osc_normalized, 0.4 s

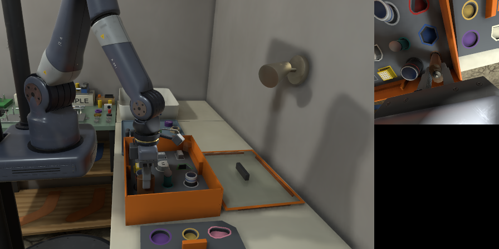R 330 -210 104, -1 0 -100, 0 -100 0, 25. Base. Camera 269 -869 533, 23 90 -36, 97 -22 7

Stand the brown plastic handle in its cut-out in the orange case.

[0.000, -0.001, -0.048, 0.000, 0.000, 0.000, 0.75, 0.000, 0.000, 0.000]
